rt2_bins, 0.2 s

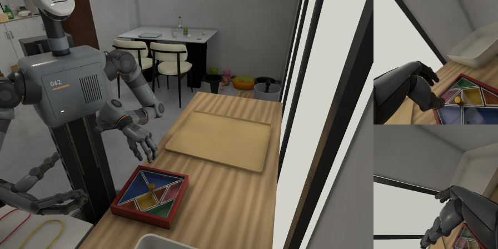R 551 -195 373, 4 98 17, 92 3 -39, 96, tips 17 -13 122, 29 106 123, 6 107 125, -18 107 121. L 417 85 182, 35 5 -94, -90 -26 -35, 42, tips 17 -17 124, 26 -76 125, 6 -76 124, -13 -40 66. Base. Camera 1044 -256 766, -64 56 -54, 67 74 -2

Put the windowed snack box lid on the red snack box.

1 128 128 128 128 128 128 0 128 128 128 128 128 128 128 128 128 128 128 128 128 128 128 128 128 128 143 128 128 128 128 128 128 128 128 128 128 128 128 128 128 128
